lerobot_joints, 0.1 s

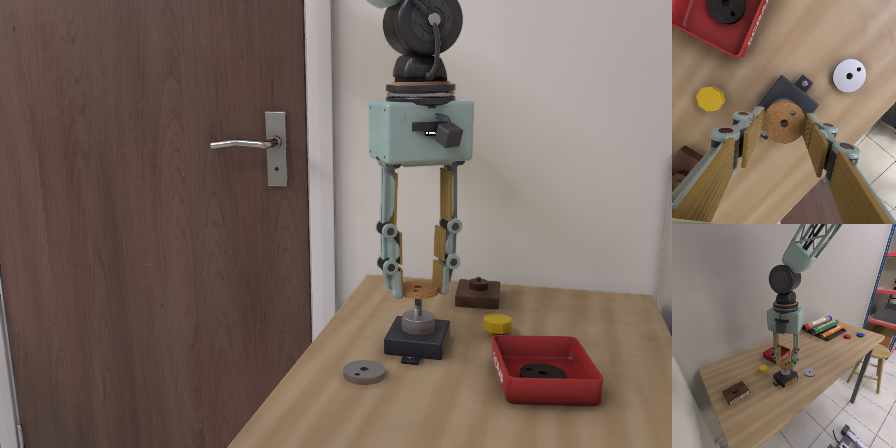R joints -26 50 93 0 38 -94, 793 369 102, 0 0 -100, -86 -51 0, 54. Torso joints 153. Camera 938 -532 391, -27 93 -23, 96 28 -1
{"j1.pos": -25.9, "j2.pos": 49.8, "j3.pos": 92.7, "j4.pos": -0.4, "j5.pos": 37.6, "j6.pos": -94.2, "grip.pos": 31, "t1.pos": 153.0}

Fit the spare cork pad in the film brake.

{"j1.pos": -25.9, "j2.pos": 50.4, "j3.pos": 92.8, "j4.pos": -0.4, "j5.pos": 36.9, "j6.pos": -94.3, "grip.pos": 29, "t1.pos": 153.0}
